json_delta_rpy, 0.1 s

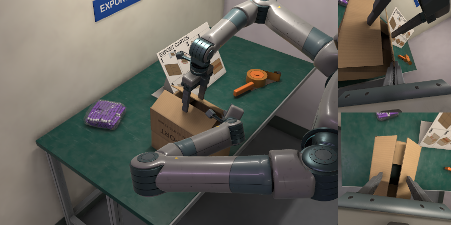R 584 -119 268, 12 -8 -99, -23 -97 5, 88. L 451 -131 251, 38 -80 -46, -18 -55 81, 3. Base. Camera 99 956 1204, 37 -67 -64, -88 -48 0

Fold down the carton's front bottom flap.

{"right": {"position": {"x": 0.8, "y": 0.1, "z": -0.1}}, "left": {"position": {"x": 1.1, "y": -1.5, "z": 0.0}, "rotation": {"roll": 0.0, "pitch": 0.0, "yaw": 0.4}, "grip": 0.00}}
